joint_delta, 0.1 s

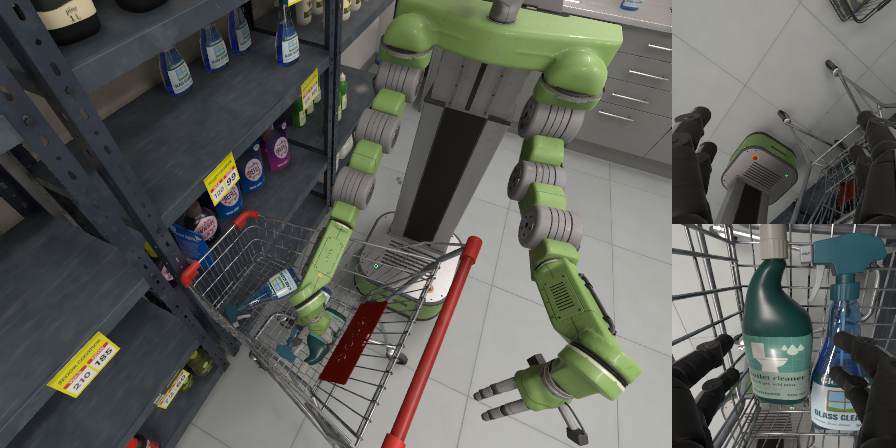R joints -1 63 -12 20 158 89 -111, 646 -168 586, -7 7 -100, -9 -99 -6, 89, tips 18 -53 146, 18 52 147, -18 52 147, -18 -52 147. L joints 10 56 32 22 126 141 -119, 683 307 874, 0 0 -100, 59 -81 0, 126, tips 18 74 147, 18 -74 147, -18 -74 147, -18 74 147. Torso joints 541. Camera 977 15 1622, -56 -24 -79, -43 90 3

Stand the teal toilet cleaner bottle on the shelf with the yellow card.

R500495504506497507498500t500500500i500500499m500500499r500500499 L500501499502496505496500 T494
